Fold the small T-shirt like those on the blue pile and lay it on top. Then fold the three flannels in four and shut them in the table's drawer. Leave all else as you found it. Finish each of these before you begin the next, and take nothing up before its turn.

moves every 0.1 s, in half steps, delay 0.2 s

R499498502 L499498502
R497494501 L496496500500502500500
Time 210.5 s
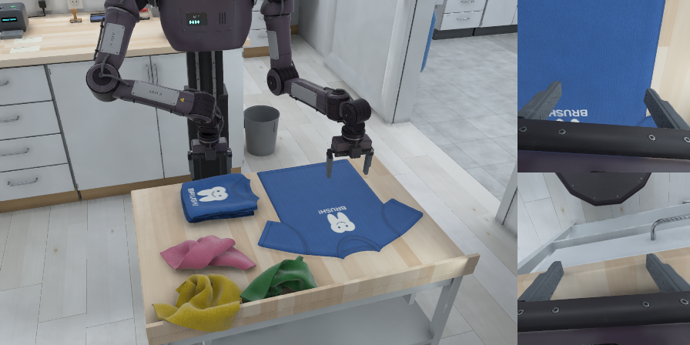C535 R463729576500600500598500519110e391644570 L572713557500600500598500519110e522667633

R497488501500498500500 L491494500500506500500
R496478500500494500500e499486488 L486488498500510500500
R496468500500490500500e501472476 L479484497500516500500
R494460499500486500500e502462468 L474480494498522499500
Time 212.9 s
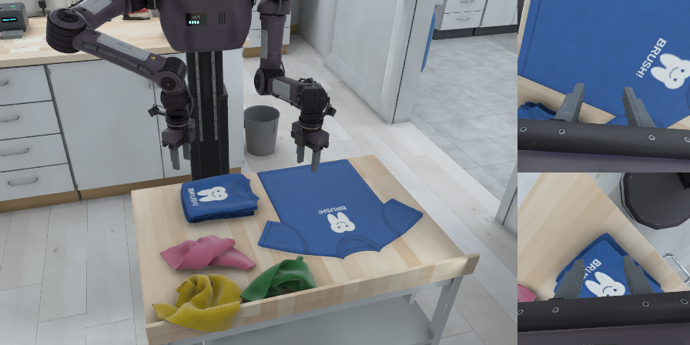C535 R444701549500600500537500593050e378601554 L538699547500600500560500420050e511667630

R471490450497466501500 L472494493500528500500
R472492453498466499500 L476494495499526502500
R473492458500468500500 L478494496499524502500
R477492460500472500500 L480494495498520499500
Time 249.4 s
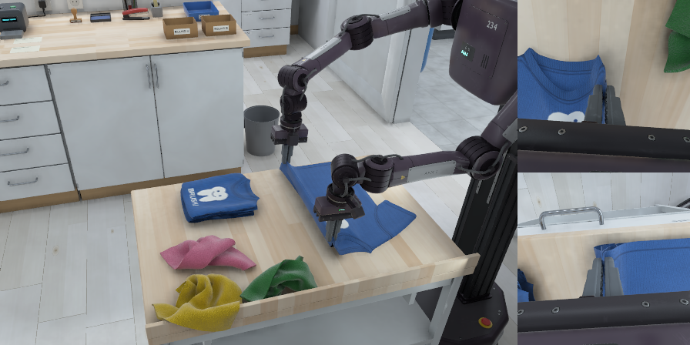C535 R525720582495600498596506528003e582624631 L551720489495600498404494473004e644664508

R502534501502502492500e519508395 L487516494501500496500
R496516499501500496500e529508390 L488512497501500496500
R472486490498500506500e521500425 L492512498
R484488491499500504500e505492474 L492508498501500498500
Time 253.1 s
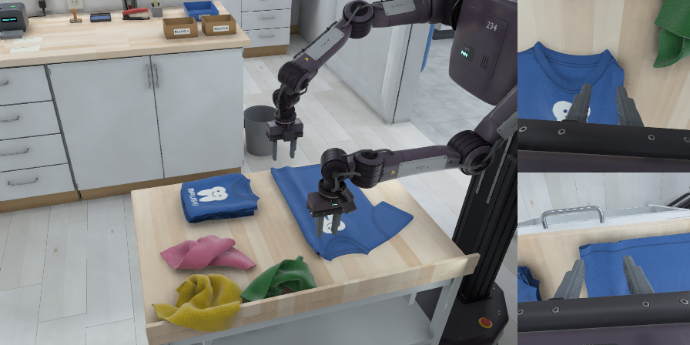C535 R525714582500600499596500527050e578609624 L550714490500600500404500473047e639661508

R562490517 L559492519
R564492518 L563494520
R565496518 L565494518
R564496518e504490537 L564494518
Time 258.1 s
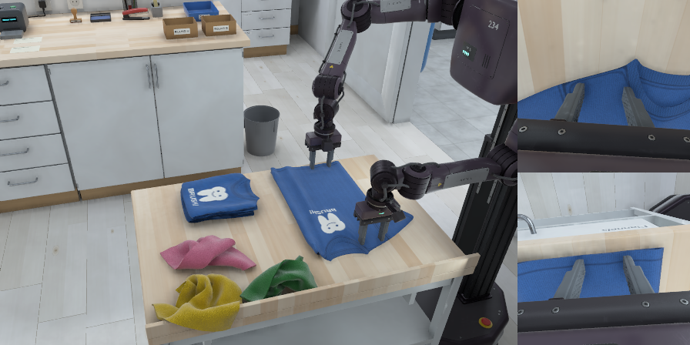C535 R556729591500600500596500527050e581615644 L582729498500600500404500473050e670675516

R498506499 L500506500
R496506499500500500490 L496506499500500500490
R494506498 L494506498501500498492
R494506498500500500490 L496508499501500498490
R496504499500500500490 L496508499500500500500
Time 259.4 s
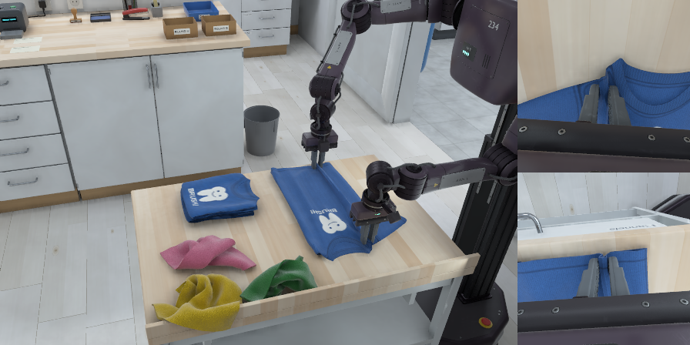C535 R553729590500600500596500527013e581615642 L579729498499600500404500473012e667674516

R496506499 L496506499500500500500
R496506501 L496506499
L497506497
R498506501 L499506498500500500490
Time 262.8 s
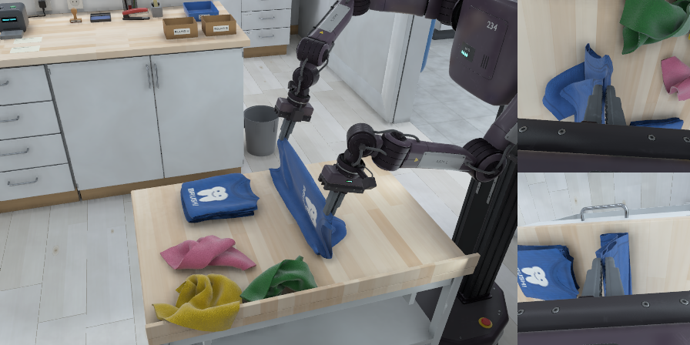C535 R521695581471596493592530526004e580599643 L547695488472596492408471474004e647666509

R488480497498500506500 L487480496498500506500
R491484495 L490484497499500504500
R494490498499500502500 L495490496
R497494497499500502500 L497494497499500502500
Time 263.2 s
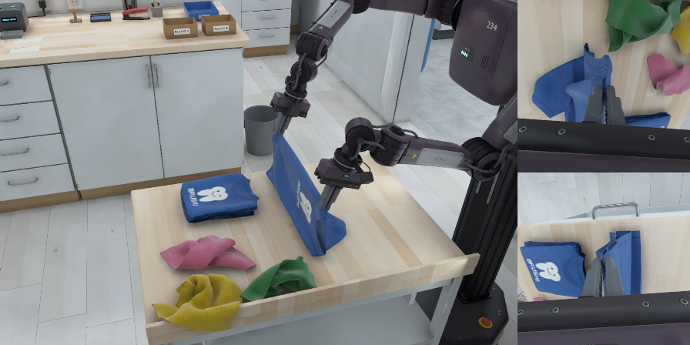C535 R518692581468594492591533525004e580598644 L543692487468594491409467475004e646665509

R500496500
hold
hold
hold
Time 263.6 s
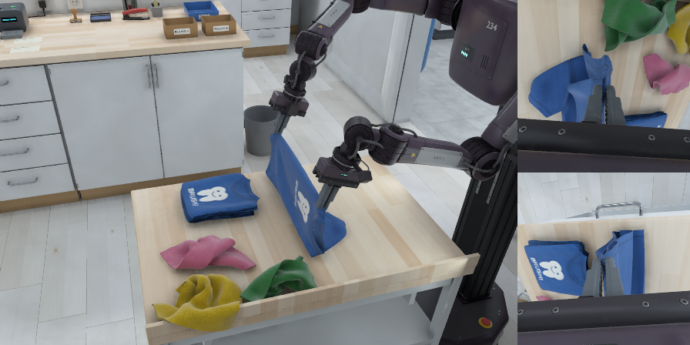C535 R517691580467594491591534525004e580598644 L542691487467594491409466475004e645665508

hold
hold
R502496501 L502494501
R500492500 L502492501
R500488500 L500488500
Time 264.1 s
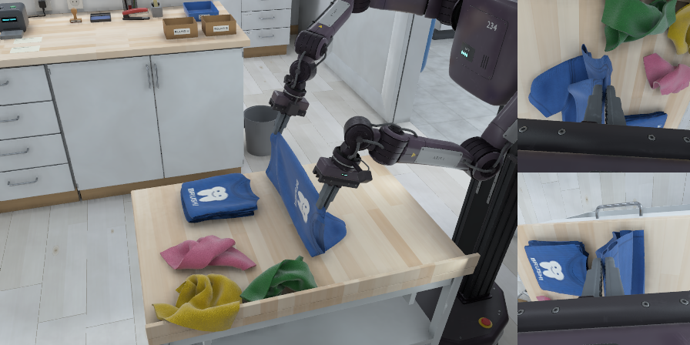C535 R517691580467594491591534525004e580598644 L542690487468594491409466475004e645665508

R501484498 L501484498
R499484498 L501482498499498502500
R499484498 L500484500
R500488500500498500500 L500488500
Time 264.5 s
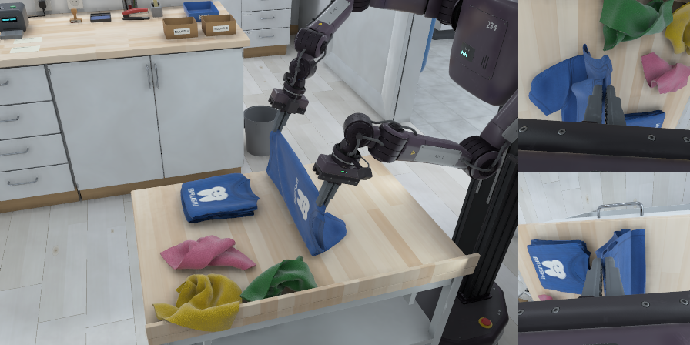C535 R516688580467594491591534525004e580597644 L542688487467594491409466474004e644664508

R500490500 L502492501
R504496501
R506502502 L506502502
R510508503 L510508501
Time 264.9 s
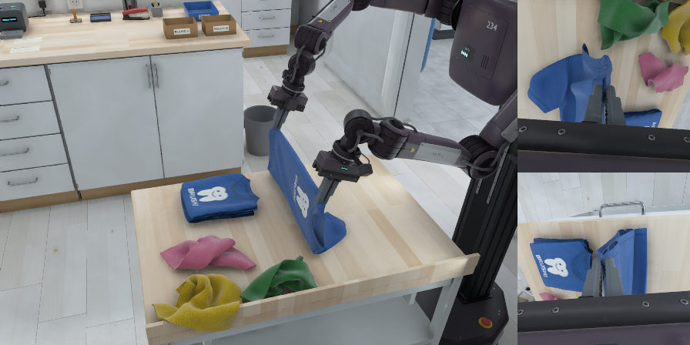C535 R515686580467594491590534526004e580596643 L542686487467594490410466474004e643664508

R513510504 L512510501
R515514504 L515514504
R517518505 L517518505
R519520505 L520520503
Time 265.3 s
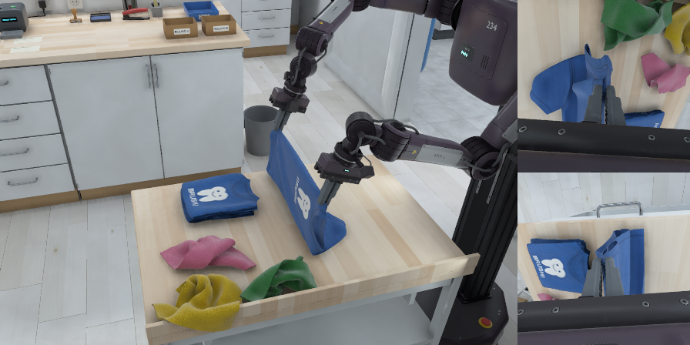C535 R517689580467594491590534526004e580597645 L544689488467594490410466474004e646665509

R522522504e500506500 L522522504
R523524506 L523526506
R525526507 L523526506
R525528507 L523526506
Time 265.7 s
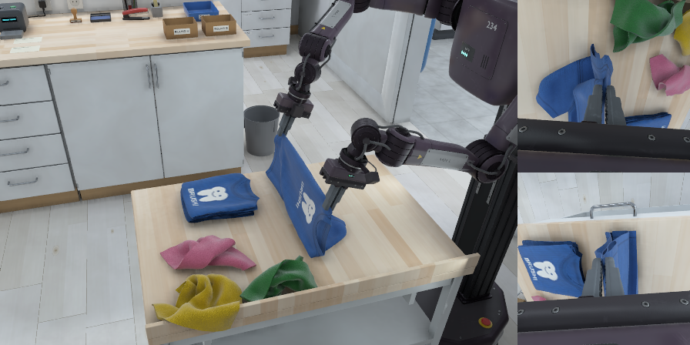C535 R521693581467594491590534526004e580598646 L547693489467594490410466474004e649667509

R525528507 L525528507
R525526507 L525528507
R527528508 L525528507
R525526507 L526526505
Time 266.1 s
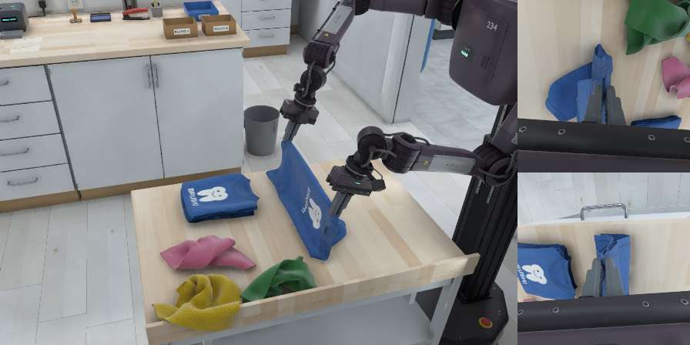C535 R527701583467594491590534526004e581602649 L553700490467594490410466474004e657671510

R524524505 L526526505
R524522505 L523524506
R521522506 L521522506
R521522506 L521520506
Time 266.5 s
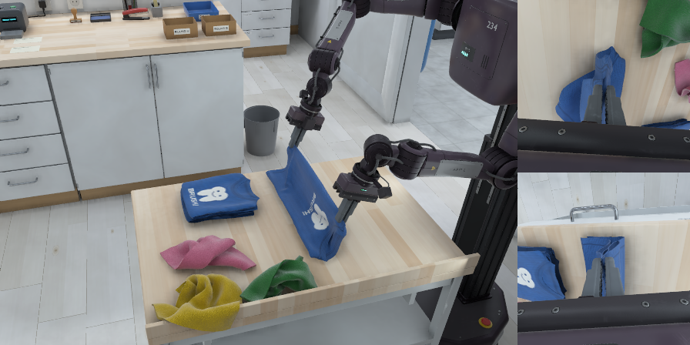C535 R531706584467594491590534526004e582604651 L558706492467594490410466474004e663673509

R523522506 L522520504
R523520506 L524522505
R523522506e501508498 L523522506
R525522507e500504500 L525524507
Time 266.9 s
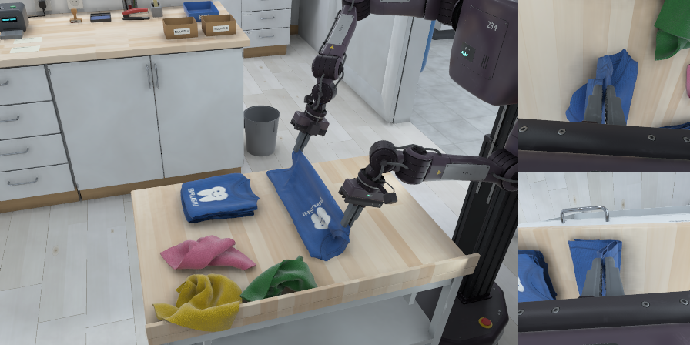C535 R536711586467594491590534526004e582607652 L562711493467594490410466474004e668674509

R525522507 L526524505
R525522507 L525524507
R525522507 L525522507
R525524507 L525522507
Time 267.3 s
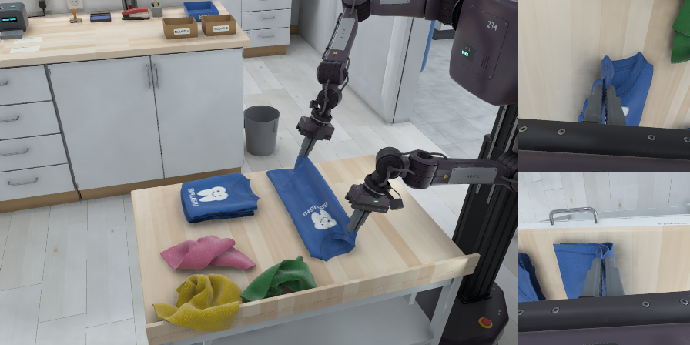C535 R540716587467594491590534526004e583608653 L567716494467594490410466474004e673675508

R525522507 L526522505
R523520506 L521520506
R522518504 L521520506
R519516505 L520516503
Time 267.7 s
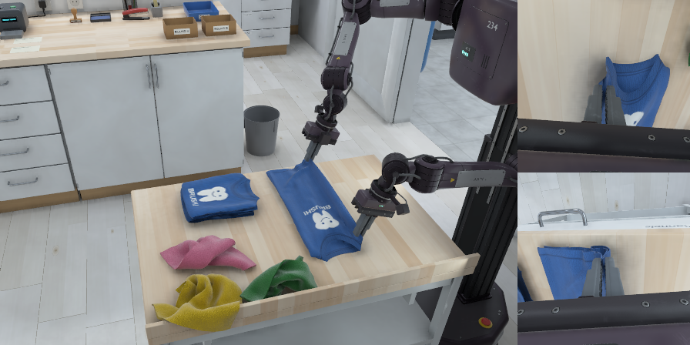C535 R545721588467594491590534526004e584610654 L572721496467594490410466474004e679675507

R517514505 L517514505
R515512504 L515512504
R513510504 L513510504
R510506503 L508506500
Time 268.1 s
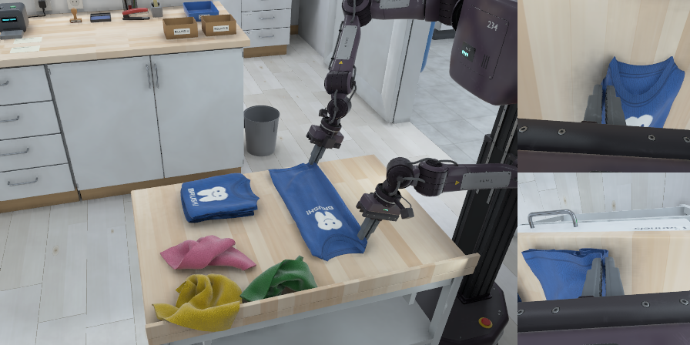C535 R549725589467594491590534526004e584613655 L575725497467594490410466474004e683675506

R506502502 L506504500
R504500501
hold
hold
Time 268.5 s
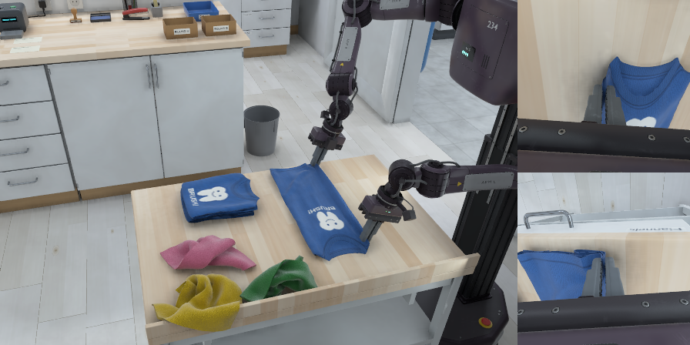C535 R550727590467594491590534526004e584614655 L577727497467594490410466474004e685675505

hold
R502500501500500500526 L502498501500500500526
hold
hold
R502498499
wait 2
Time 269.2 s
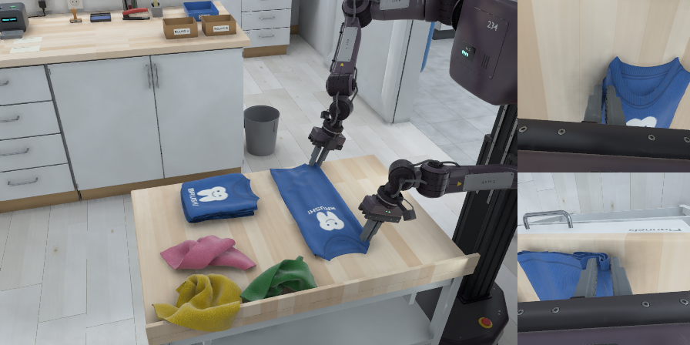C535 R550727590467594491590534526031e585614655 L577727497467594491410466474012e685675505

hold
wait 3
R504494501 L504496499
R508488502 L508490500501502498500
R512482503501500498500 L512484503
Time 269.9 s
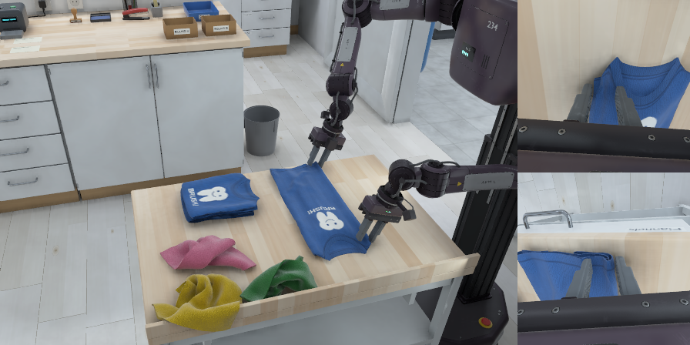C535 R551727590467594491590534526030e585614655 L577727497467594490410466474030e685675505

R513478504502502494500 L513478504501500496500
R516472502502502494500 L515474504502500494500
R515470504502500494500e498480499 L516470502502500492500
R513470504502500492500e498480501 L514470502502500492500
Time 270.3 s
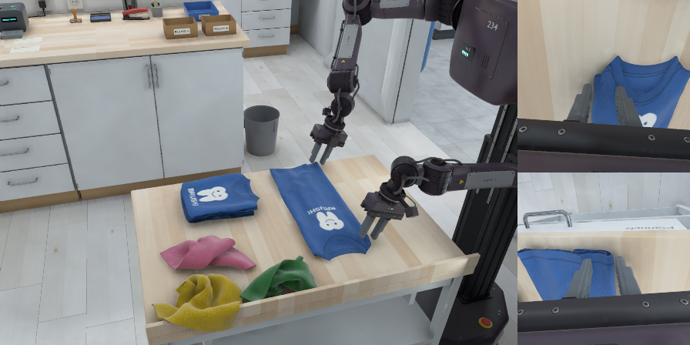C535 R553723590470595492591531525030e585611657 L579723497469595491409468474030e685675509

R510468503503500490529e498484499 L510468503502500492530
R508466500503500488500e497484497 L508466502503500488500
R506464502504500487500e496482493 L506464502504500485500
R504460501505500483500 L504460501505500483500
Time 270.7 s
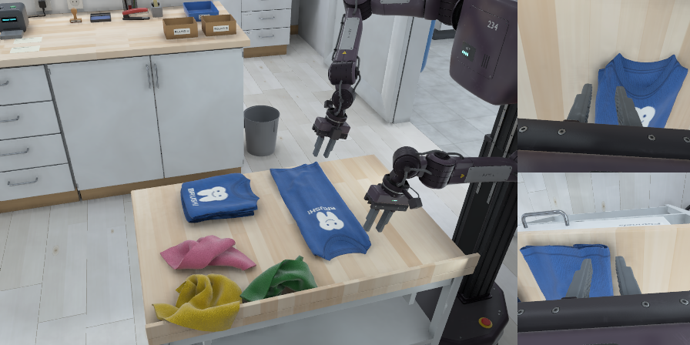C535 R555716591476597493593525526030e585607658 L581716498475597493407474474030e681676517

R506458500506500479500 L506458500506500479500
R508456500506500479500 L508458500506500479500
R508460502507500481500 L508462502505500481500
R506470500506500485500 L506470502504500485500
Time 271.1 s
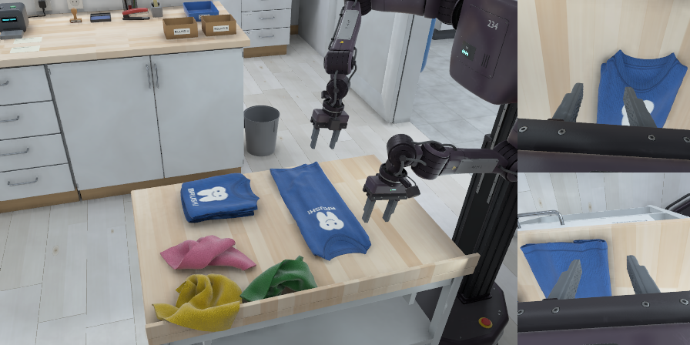C535 R556707591489599496596511527059e584603656 L582707498489599497404489473060e670674524

R504480499503500488500 L504480499503500488500
L504490499
hold
R504498501 L502498501
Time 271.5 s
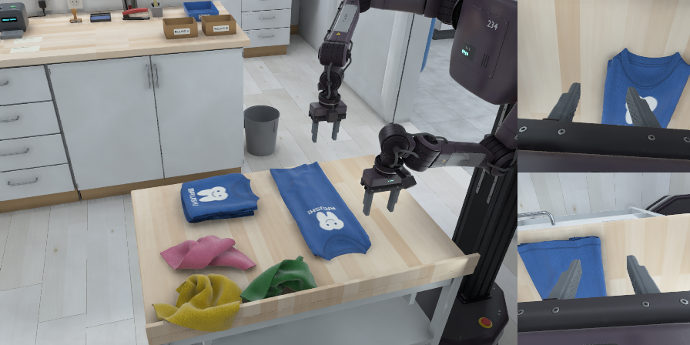C535 R557702592499600500596501527059e583601654 L583702499499600500404499473060e665673525

hold
R502498499 Le499504489
hold
Le503504480
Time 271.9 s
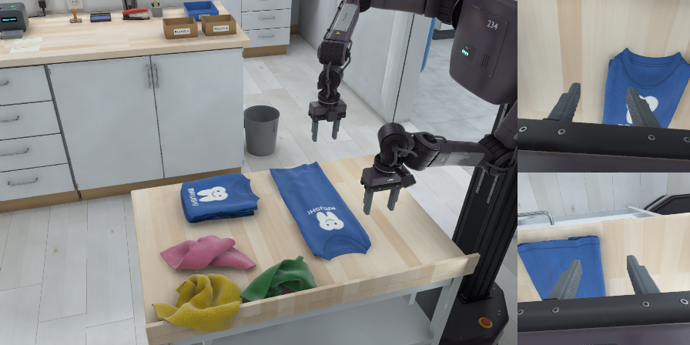C535 R557702592500600500596501527059e583601654 L583702499500600500404500473060e664673525

hold
hold
hold
B500499501
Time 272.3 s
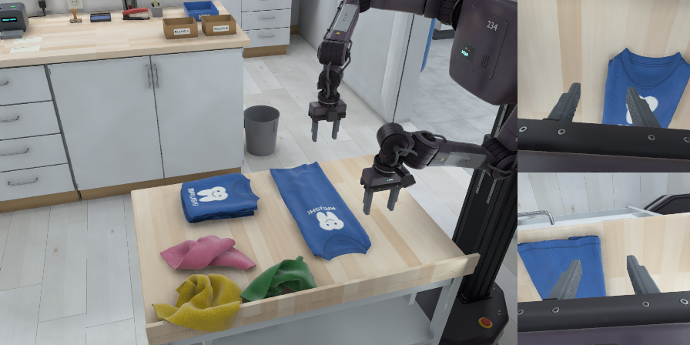C535 R557702591500600500596501527059e583601654 L583702499500600500404500473060e666674523

B499497504
B498493511
B496488518
B494483525
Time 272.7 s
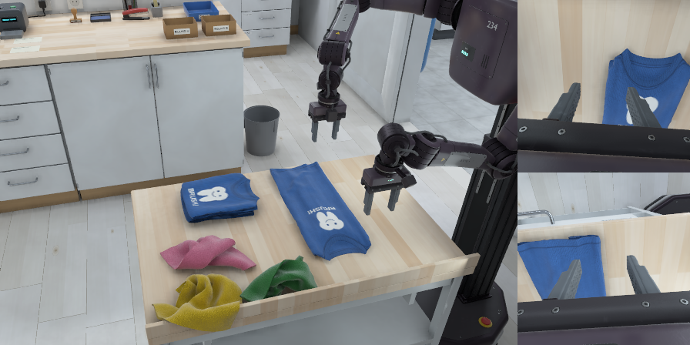C535 R557702591500600500596500528059e582601654 L584702498500600500404500472060e666674523

B493478531
B493474537
B492470543
B490466549
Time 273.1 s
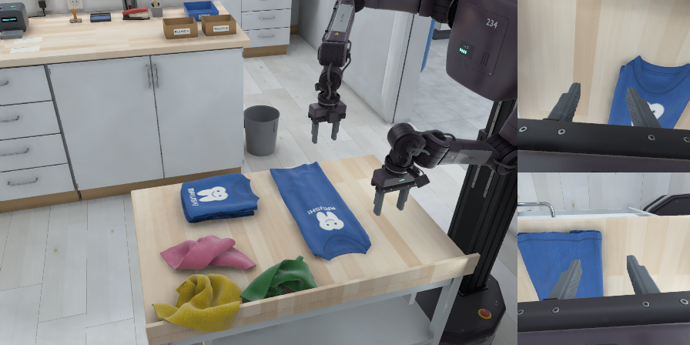C535 R556702589499600500593501537059e575601653 L592702499500600500407500463060e672674532

B489463555
B489459560
B488456564
B487453569
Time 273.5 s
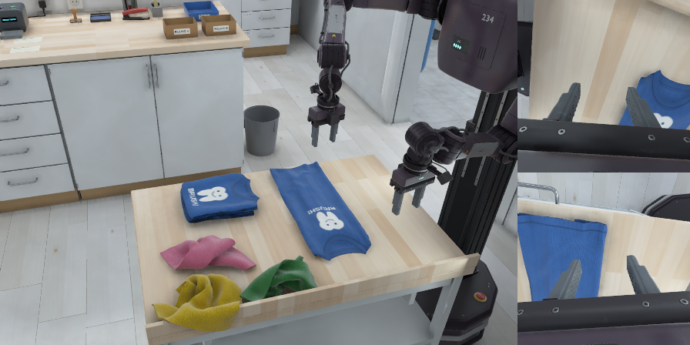C535 R556702584500600500586501552059e564601651 L606702502500600500414500448060e679674547

B487450572
B487447575
B486446578
B486445580
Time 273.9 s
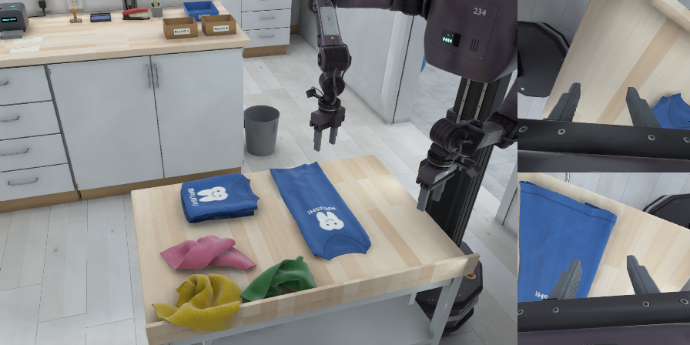C535 R556702578500600500572501569059e549601645 L623702509499600500428500431060e684674569

B486443582
B486442583
B485442584
B485442584
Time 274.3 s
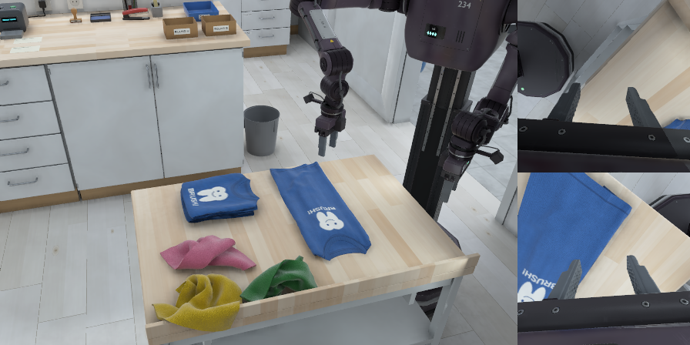C535 R557702572500600499555501583059e538601638 L638702519499600500445500417060e685674588

B486443583
B486444581
B486445579
B486446578
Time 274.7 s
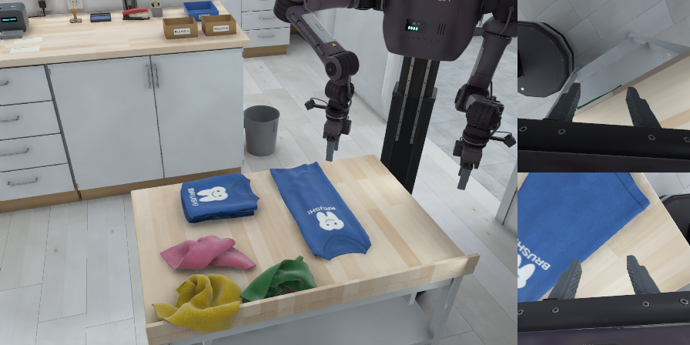C535 R561702567500600499533501595059e526601625 L652702535500600500467500405060e680674614

B487448575
B487451571
B488453568
B488456564
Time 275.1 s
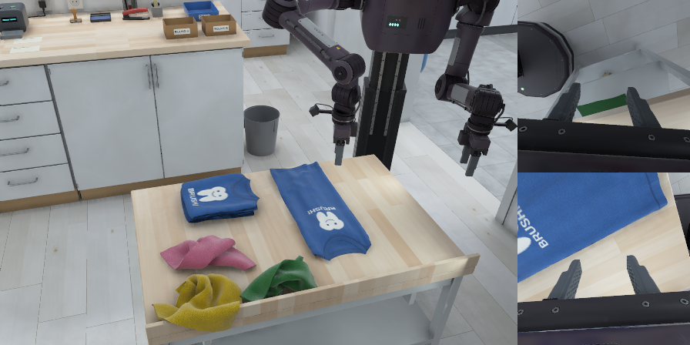C535 R565702562500600499510501600059e517601610 L661702553500600500490500400060e670674636

B489460559
B490464553
B491467548
B491471542
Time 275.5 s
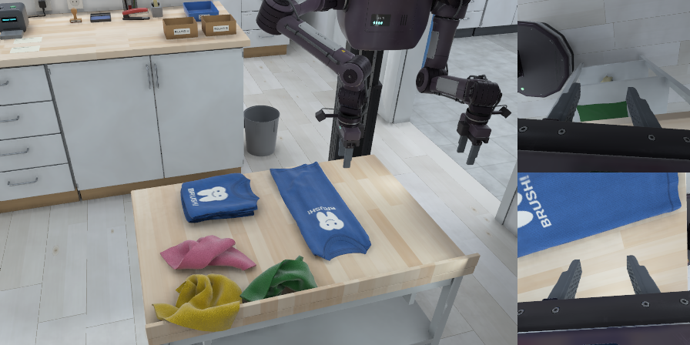C535 R569702559500600500491501600059e513601597 L665702568500600500509500400060e658674652

B492476536
B494480529
B495484523
B497489517
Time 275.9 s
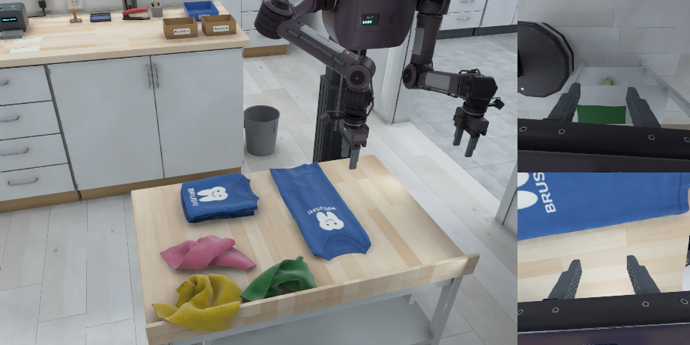C535 R572702557500600500478501598059e512601587 L666702578500600500522500402060e648674662

B498494510
B499496503
B500493500
B501485500
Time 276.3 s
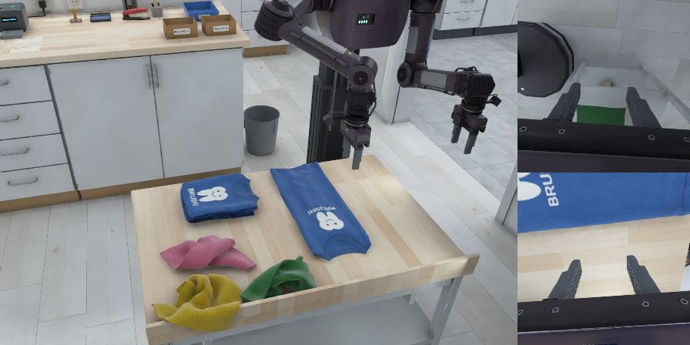C535 R573702557500600500474501597059e512601583 L666702582500600500526500403060e644674665

B502475500
L494498500501500498500 B502465500
B503457500
B503451500
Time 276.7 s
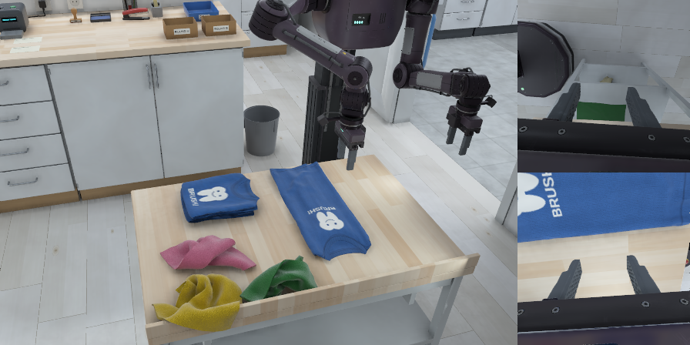C535 R567701555500600499474501597059e506601582 L660702580499600500526500403060e638674663

L498498501 B504446500
B504443500
B504441500
B504440500
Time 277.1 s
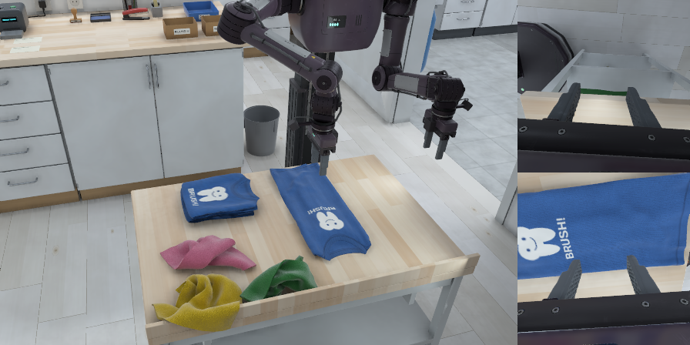C535 R542702546500600499474501597059e480601573 L635702571500600500526500403060e612674654

B504441500
B503445500
B503449500
B503455500
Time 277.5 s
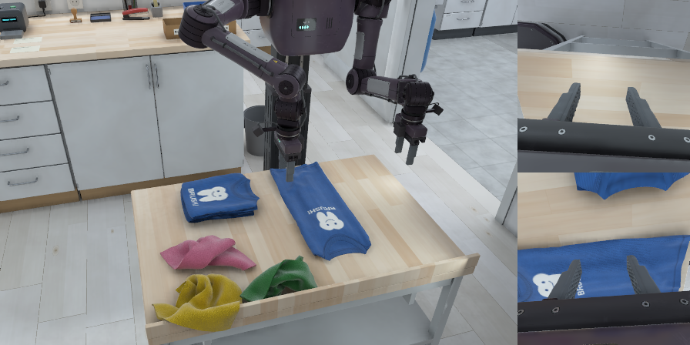C535 R520702539501600500474501597059e461601567 L613702564500600500526500403060e593674648

B503462500
B502471500
B501480500
B500489500
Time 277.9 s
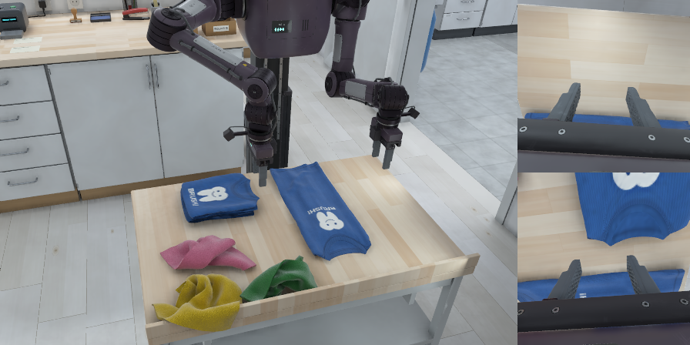C535 R501702532501600500474501597059e439601559 L594702557500600500526500403060e571674641

hold
hold
hold
hold
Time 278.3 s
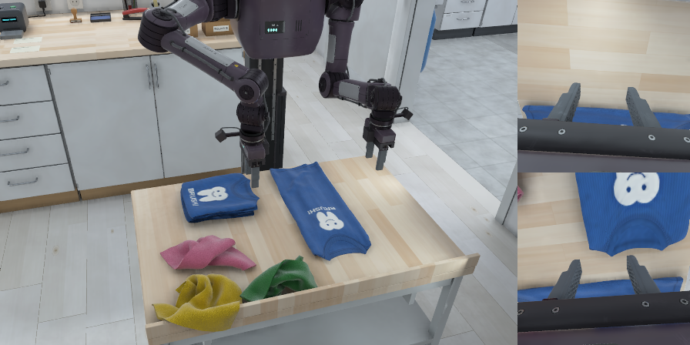C535 R499702532500600499474501597059e437601558 L592702557500600500526500403060e569674640

hold
hold
hold
hold
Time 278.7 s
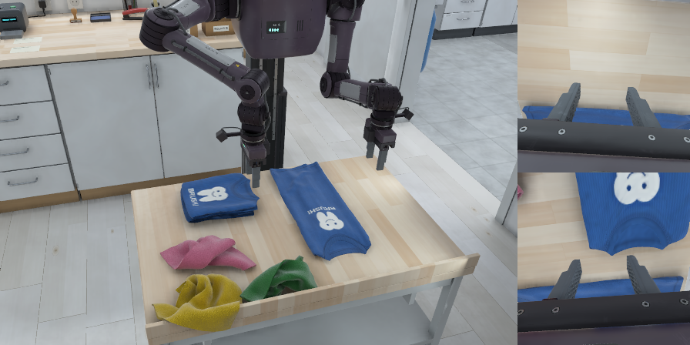C535 R498702532500600500474501597059e437601559 L591702557500600500526500403060e569674640

hold
R508500502 L496500499
R514502502 L489504495
R524506502 L480506490
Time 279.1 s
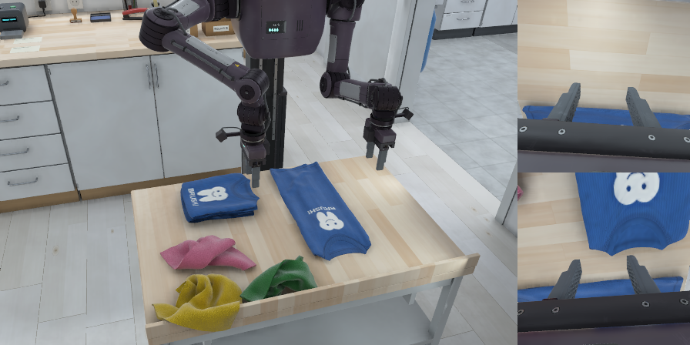C535 R498702532500600500474501597059e437601559 L591702557500600500526500403060e569674640

R534510503 L473510486
R545514504500498500500 L465514482500498500500
R551516503 L460516481
R555518502 L454518477
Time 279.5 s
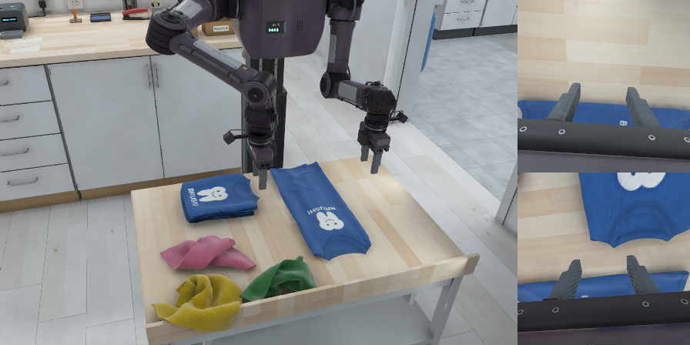C535 R506704532500600500474500596059e444603556 L585704553500600500526500404060e569673639

R557518503 L452520477
R557520505 L455520475
R553520504500498500500 L456520478499498502500
R549522503 L458522480
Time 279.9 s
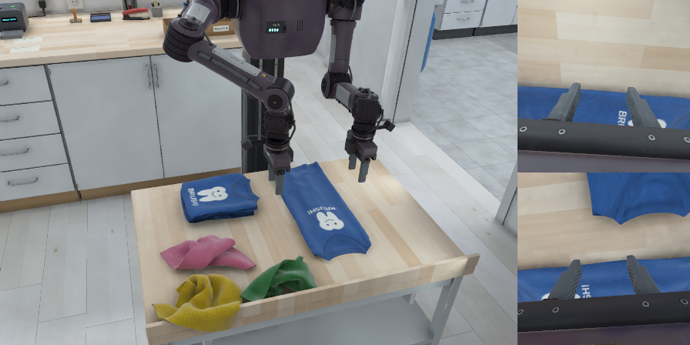C535 R518709532500600500473500596059e455607554 L575709548500600500527500404060e570673636

R543522501 L463522482
R534522503e548512500 L473520486
R524520502 L480520490
R516520502 L487520494
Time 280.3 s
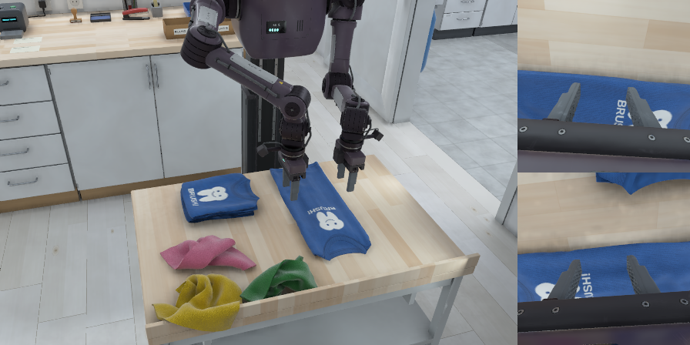C535 R528714532500600500472500596059e466610554 L567714543500600500527500404060e569672633

R509522505 L490522497
R505524503 L492524498
R505526503 L494526498
R504526501 L496526501
